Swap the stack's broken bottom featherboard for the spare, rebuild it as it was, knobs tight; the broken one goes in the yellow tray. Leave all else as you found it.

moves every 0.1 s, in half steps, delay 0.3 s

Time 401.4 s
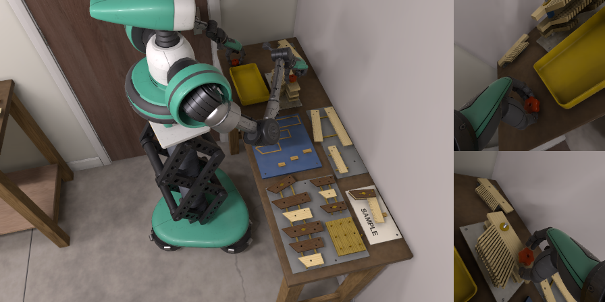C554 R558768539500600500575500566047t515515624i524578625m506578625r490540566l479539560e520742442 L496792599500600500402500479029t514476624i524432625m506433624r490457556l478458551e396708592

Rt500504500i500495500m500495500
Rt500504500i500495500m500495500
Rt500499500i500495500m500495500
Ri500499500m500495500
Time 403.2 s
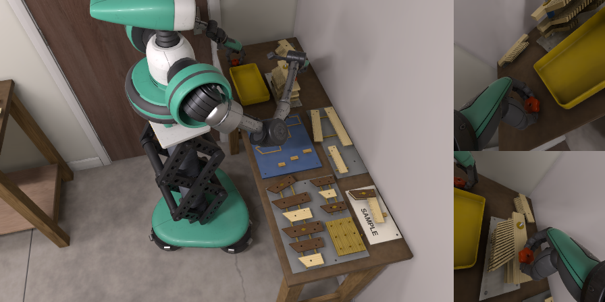C554 R558768539500600500527500596029t517524624i525568625m506566625r490540559l479540554e526737437 L496792599500600500402500479028t514476624i524432625m506433624r490457556l478458551e396708592

R506502495500502500500t500510498i499494499m500495499l500500501 Lt501494499i499503499m500502499
R513502491500504500500t500499500i500501500m500501500r500500501 L498502499t500501500i500499500m500499500
R541502483500506500500t500499500i499501500l500499501 Lt500501500i500499500m500499500
R556502475500508500500t499498500i499501500m500502500 Lt500502500i500499500m500498500
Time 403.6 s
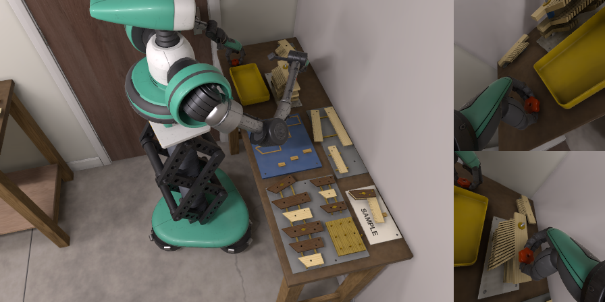C554 R558768539500600500525500597029t517523624i525568626m506567625r490541557l478541552e526737437 L496792599500600500402500479029t514476624i524432625m506433625r490457556l478458551e396708592

R504500474500506500500t499497500i500501500m500503500 Lt500502500i500498500m500498500
R434500482500506500500t499495500i500505500m500507500r500500502l500500502 Lt500506500i500493500m500494500r500501501l500501501
R406500519500506500500t499496500r500498503l501498503 Lt501511500i500486500m500488501r500501502
R413502557499504502500t499498500i501494499r500498504l501499505 L498496499t501515500i500479499m500484501r500502506l501502505
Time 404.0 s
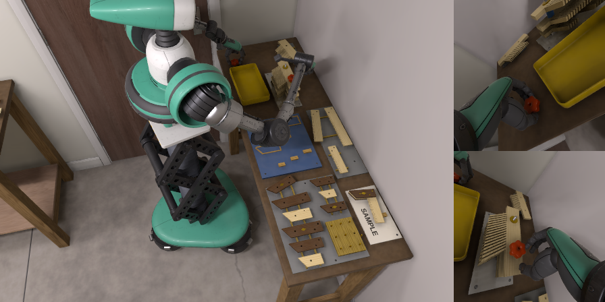C554 R565768536499600501529500596033t517522624i524570626m506568625r490541558l478540553e527736436 L496793599500600500402500479033t514479624i524430625m506431624r490457556l478458551e396708593

R480502557499502502500t499500500i500491499r500498503 L496480501t501517500i499474498m500481500r500501504l501501504
R563496528500504500500i500498499r500500502l500501503 L498460499t500517500i499481499m500481500r500502504l501501506
R593498478500506500500t499501500r500500502l500500502 L510442495t500517499i500487500m500481500r500502503
R575500439i500501500 L524436489502504501500t500513498i500494500m500485500r500502503l500501504
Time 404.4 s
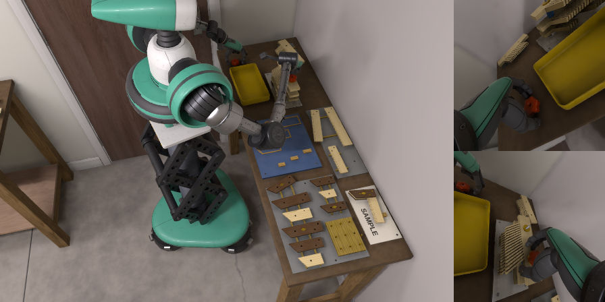C554 R551768541500600500533500594043t516518624i524576626m506576625r491539562l479538557e524740436 L496792599500600500402500479061t515491624i524414625m506417625r490459560l478460554e396708593

R509500442501506498500t491509499r500500502l500500501 L553448477500512500500t500508499i500496500r500500502l500500502
R434500476500504500500t498503499 L578466465500518500500r500500502
R408500526500504500500t500501500 L588480460500520500500r500499501
R422500564499504502500i501492499r499501501 L583486461500518500500r500499501
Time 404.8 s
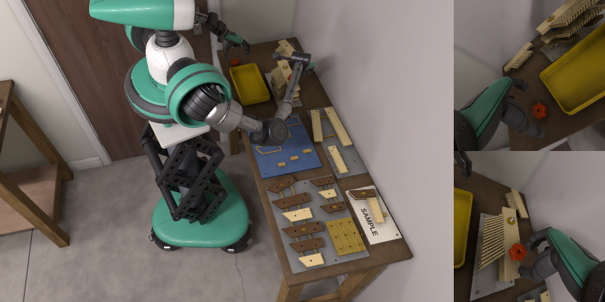C554 R565768536500600500536500593043t516517625i524575625m506575625r491539564l479539559e526736437 L499780598500600501402500481096t515510623i524396624m506395626r490461564l478461559e395701594

R487500557499504502500i500490499 L569490467500516500500r500499501
R564498522500504500500i500498500 L553492472501512498500
R589498469500506500500 L533496483501506498500
R569498433501506498500 L515498492500502500500
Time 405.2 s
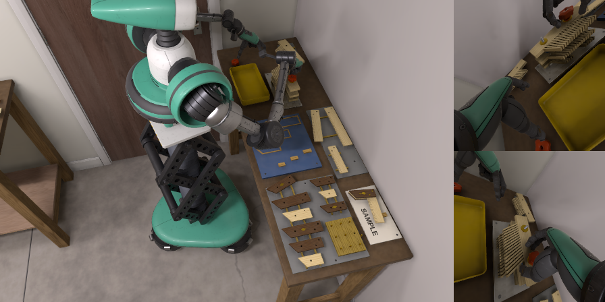C554 R551768542500600500540500592042t515519624i524575625m506576625r490540566l479539560e523740437 L517776590499600500400499494096t515513623i524394624m506393625r490460565l478461559e407719592

R505500443503506499500t491509499 L504500499
R433502481500504500500t498503499e485520466
R410500533500504500500t500501500
R426500571499504502500t501499500
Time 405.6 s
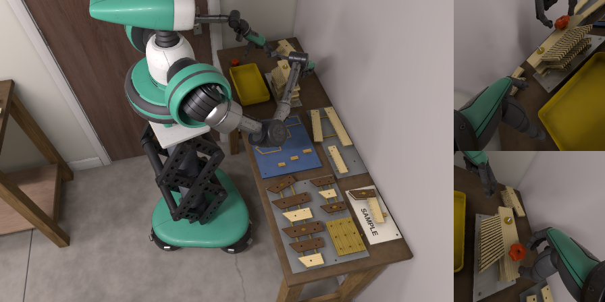C554 R565768535500600500544500590042t516518625i524574625m506575625r490540566l478539560e525738437 L523776587499600500400499499096t515513623i524394624m506393625r490460566l478461559e414724590

R491500556499504502500i500491499
R566496516500504500500i500498500
R587498462500504500500
R564500428500506500500i500501500
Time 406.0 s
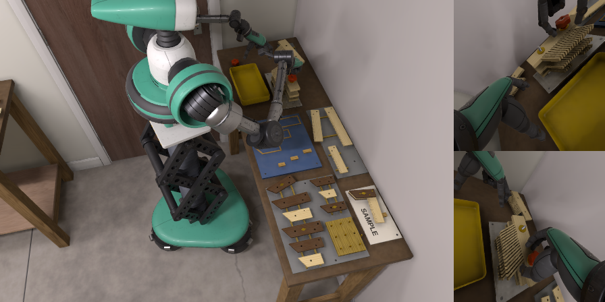C554 R551768543500600500548500588042t515519624i524575625m506576625r490540566l478539560e522741438 L523776587500600500400500499096t515513623i524394624m506393625r490460566l478461559e414724590

R499502443503506499500t491509500i500501500
R431500487500504500500t498503500
R414498541500504500500
R432500577499504502500
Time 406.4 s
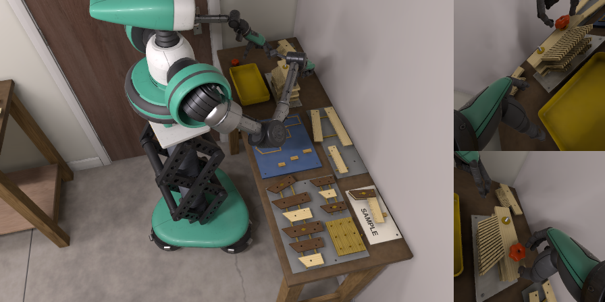C554 R564768534499600500551500586043t516517624i524574625m506575625r490540566l478539560e525738436 L523776587500600500400500499096t515513623i524394624m506393625r490460566l478461559e414724590

R497500558499504502500i500491499
R566496510501506498500i500498500
R583498454500506500500
R560500422
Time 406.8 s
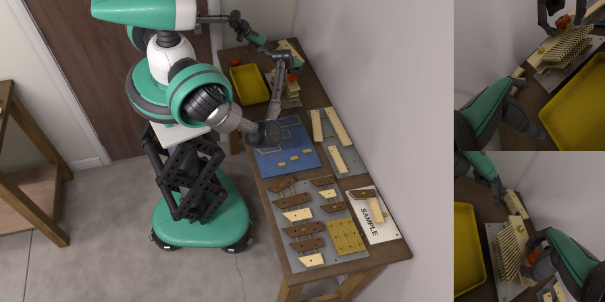C554 R551768543499600500554500584042t515519624i524576625m506576625r490540566l478539560e521742439 L523776587500600500400500498096t515513623i524394624m506393625r490460566l478461559e414724590

R497500443501504498500t491509499e498510445
R429500493500504500500t498503500e484518478
R416498549500506500500
R437500581499504502500
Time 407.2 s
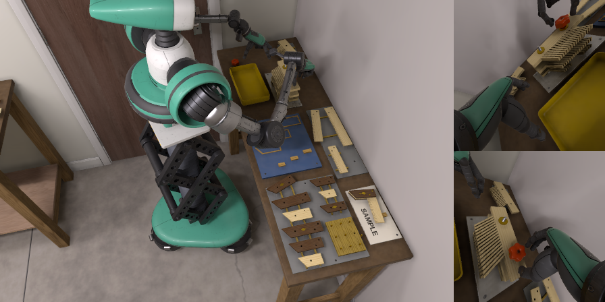C554 R564768534499600500558500582042t515517624i524575625m506575625r490540566l478539560e524739437 L523776587500600500400500499096t515513623i524394624m506393625r490460566l478461559e414724590

R501500557499504502500t501500500i501492499
R570496505501504498500i500499500
R581500448500504500500
R553500416500506500500
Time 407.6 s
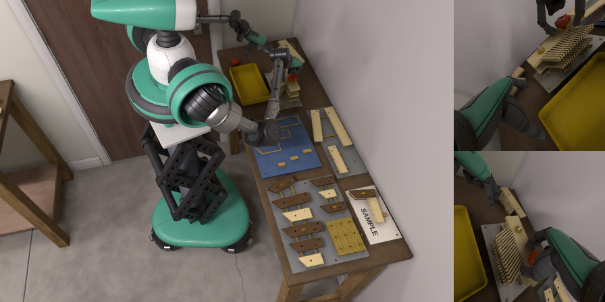C554 R552768544499600500561500579041t514519625i524575625m506576625r490540566l478539560e521742441 L523776587500600500400500498096t515513623i524394624m506393625r490460566l478461559e414724590

R492500443501506498500t491509499
R429502499500504500500t497503500
R420500555500504500500t500501500
R444500585499504502500t500499500
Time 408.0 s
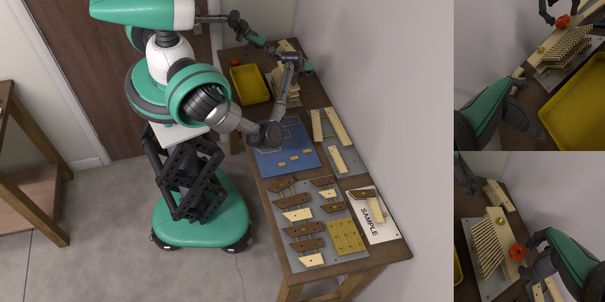C554 R564767533500600500564500576042t516518625i524575625m506575625r490540566l478539560e523740437 L523776587500600500400500499096t515513623i524394624m506393625r490460566l478461559e414724590

R506500556499504502500i501492499
R569496500501506498500i500498500
R577498442e524490457
R546498412500506500500i500501500e514502429
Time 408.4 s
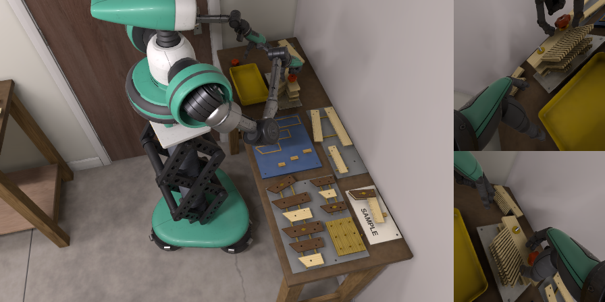C554 R552768544499600500567500574042t515519624i524576625m506576625r490540566l478539560e520742442 L523776587500600500400500498096t515513623i524394624m506393625r490460566l478461559e414724590

R489500442500506500500t491510499
R430502503500504500500t498504500
R424500562500504500500t500501500
R451500590499504502500
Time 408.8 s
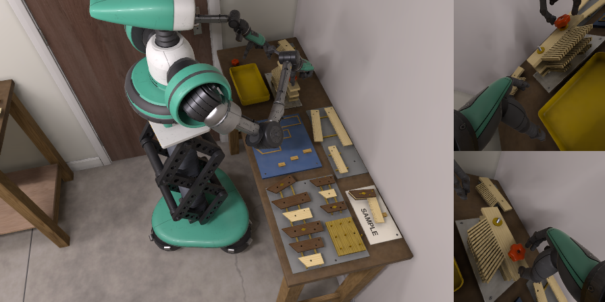C554 R563767533500600500571500571043t515517624i524574625m506575625r490540566l478539560e523740437 L523776587500600500400500499096t515513623i524394624m506393625r490460566l478461559e414724590

R511500554500504500500i500493500
R569498494501504498500i500498500
R570498436500504500500
R540498410500506500500i500501500
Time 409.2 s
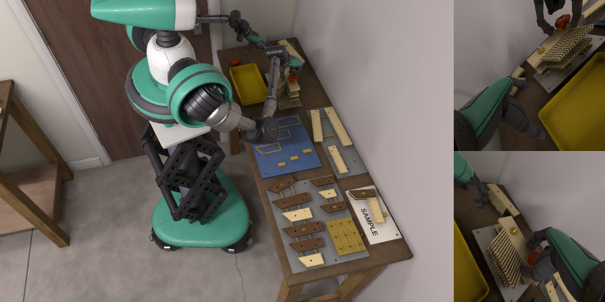C554 R552767545499600500573500568042t514519624i524576625m506576625r490540566l478539560e519742444 L523776587500600500400500498096t515513623i524394624m506393625r490460566l478461559e414724590

R484500445500506500500t491509499i500501500
R430502510502504501500t498503500e484516499
R431500567500506500500t500501500
R462500591500504500500
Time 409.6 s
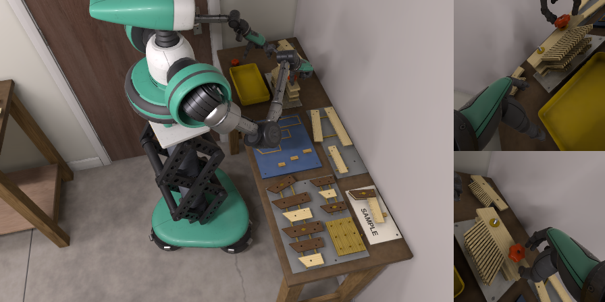C554 R563767533500600500576500565043t515517624i524575625m506575625r490540566l478539560e521741438 L523776587500600500400500499096t515513623i524394624m506393625r490460566l478461559e414724590

R515498553500504500500i500493499
R566496489500504500500i500498500
R565498430500504500500e528490444
R533498408500506500500i500501500e518502420
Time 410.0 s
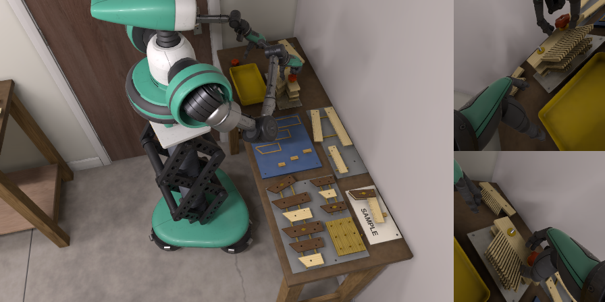C554 R553767545500600500578500562042t515519624i524576625m506576625r490540566l478539560e518742445 L523776587500600500400500498096t515513623i524394624m506393625r490460566l478461559e414724590

R479500445500506500500t491509499
R431502514502504501500t498503500
R435500574500504500500e491496558
R466500596499504502500i501495500e500478582
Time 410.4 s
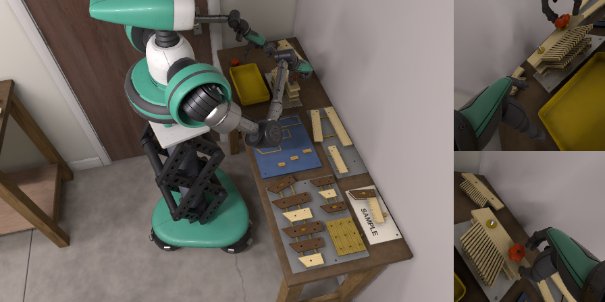C554 R563767532500600500581500559042t516517624i524575625m506575625r490540566l478539560e522741438 L523776587500600500400500499096t515513623i524394624m506393625r490460566l478461559e414724590

R520498552500504500500i500493500
R566498483500504500500i500498500
R561498425500506500500
R525500405500506500500i500501500
